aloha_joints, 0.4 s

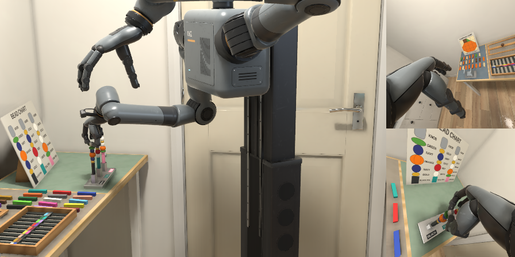R joints -17 12 -9 118 -31 -96 83, 390 -386 151, 3 -6 -100, 19 -98 6, 2, tips 16 33 107, 25 58 109, 6 45 64, -14 42 57. L joints 77 118 -64 128 -87 56 -143, 464 274 470, 6 -1 -100, -100 0 -6, 96, tips 17 13 122, 29 -106 123, 6 -107 125, -18 -107 121. Torso joints 803. Base. Camera 723 1416 639, -36 -90 -23, -93 38 -2
[1.348, 2.055, -1.119, 2.231, -1.520, 0.976, -2.500, 1.00, 0.017, 0.013, 0.122, 0.029, -0.106, 0.123, 0.006, -0.107, 0.125, -0.018, -0.107, 0.121, -0.288, 0.211, -0.158, 2.062, -0.540, -1.672, 1.441, 0.02, 0.016, 0.033, 0.107, 0.025, 0.058, 0.109, 0.006, 0.045, 0.064, -0.014, 0.042, 0.057, 0.803, 0.000, 0.000, 0.000]

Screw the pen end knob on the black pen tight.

[1.347, 2.055, -1.120, 2.233, -1.523, 0.974, -2.497, 1.00, 0.017, 0.013, 0.122, 0.029, -0.106, 0.123, 0.006, -0.107, 0.125, -0.018, -0.107, 0.121, -0.237, 0.220, -0.171, 2.020, -0.539, -1.782, 1.567, 0.00, 0.021, 0.041, 0.103, 0.024, 0.050, 0.104, 0.006, 0.045, 0.064, -0.013, 0.042, 0.057, 0.804, 0.000, 0.000, 0.000]
